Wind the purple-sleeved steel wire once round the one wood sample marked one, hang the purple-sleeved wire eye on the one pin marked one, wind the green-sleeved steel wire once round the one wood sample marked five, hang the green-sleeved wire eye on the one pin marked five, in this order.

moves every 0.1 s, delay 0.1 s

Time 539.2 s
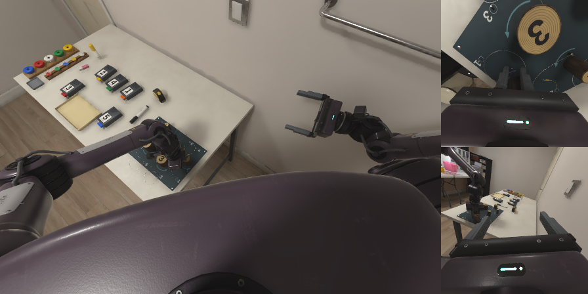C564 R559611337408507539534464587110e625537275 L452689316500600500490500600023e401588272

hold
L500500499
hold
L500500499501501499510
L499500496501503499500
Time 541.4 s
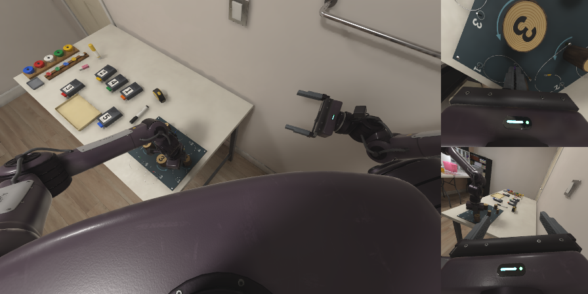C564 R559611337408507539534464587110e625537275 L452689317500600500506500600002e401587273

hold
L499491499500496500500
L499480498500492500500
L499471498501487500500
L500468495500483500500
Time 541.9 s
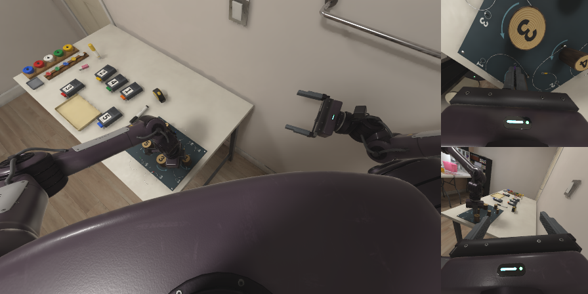C565 R559611337408507539534464587110e625536274 L452682316500600501494499600002e399586271

L504470488500481500500e494491501
L509476483500481500500e495487505
L519487483500481500500e503489512
L527496487499481500500e514492519
L532499499499481500500e522493524
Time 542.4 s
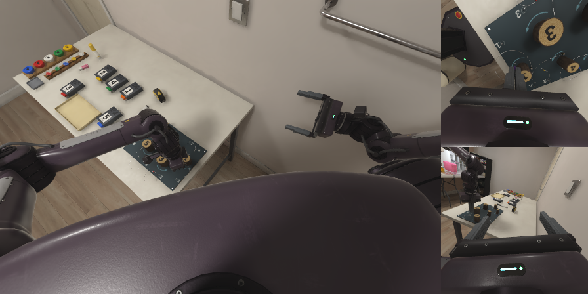C564 R560610337408507539534464587110e625537275 L461672309500600500459500591002e399580276

L530500511500481499500e527493526
L525503519500481499500e527498521
L518506525500481500500
L506509528500481500500
L496511529501482500500
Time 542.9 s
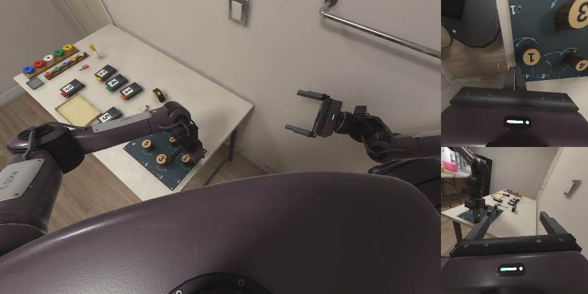C565 R559611337408507539534464587110e624536274 L472674321500600499429500570002e412580285

L486513526501485499500
L479514521501488499500
L472513514501490500500
L469511506500491500500
L468509496500490500500
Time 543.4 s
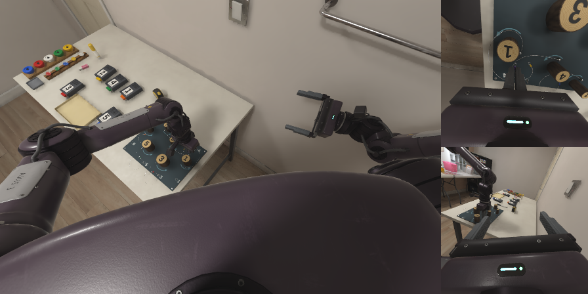C565 R559610337408507539534464587110e625536274 L460682331500600500414500552002e411582283

L470506487501490500500
L475503477501490500500e476499483
L481500471500490500500
L490500467499491500500
L498500465499491500500
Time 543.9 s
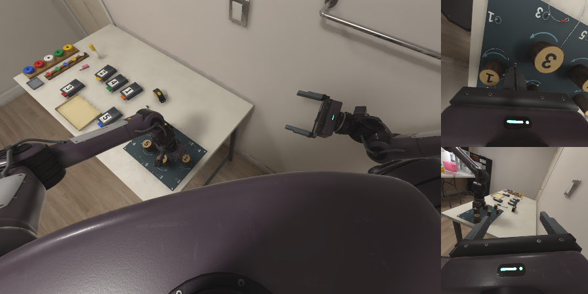C565 R560611337408507539534464587110e625537275 L449684319500600500406500534002e399583273

L502500466500490500500
L503500470500490500500
L502501476500490500500
L501501482500491500500
L500500490500494500500
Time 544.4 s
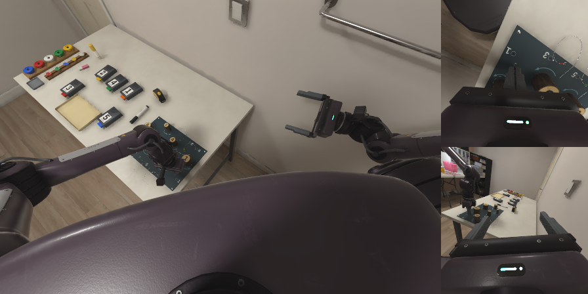C564 R560611337408507539534464587110e625537275 L450684305500600500401500516002e393585266

hold
hold
hold
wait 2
L499499497
hold
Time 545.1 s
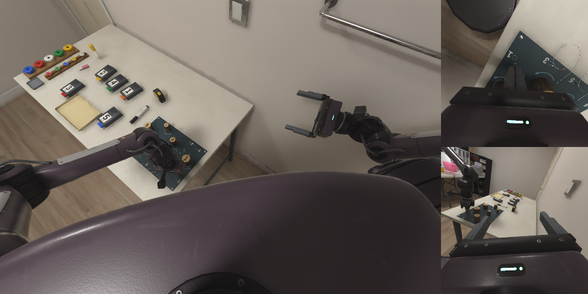C565 R560611337408507539534464587110e625537275 L450684304500600500401500514002e393586265

hold
hold
L500501497
L500503494
L500504495
L500504498
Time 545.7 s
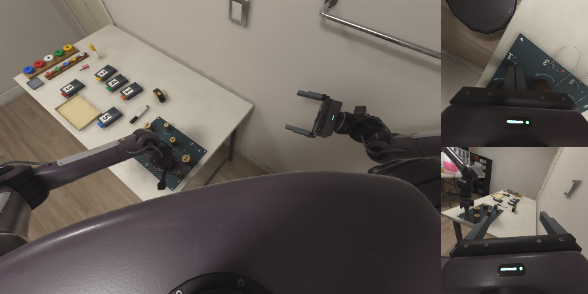C565 R560611337408507539534464587110e625537275 L450685302500600500401500514002e393586264

L500505499
L500506499
L499507499
L499507499
hold
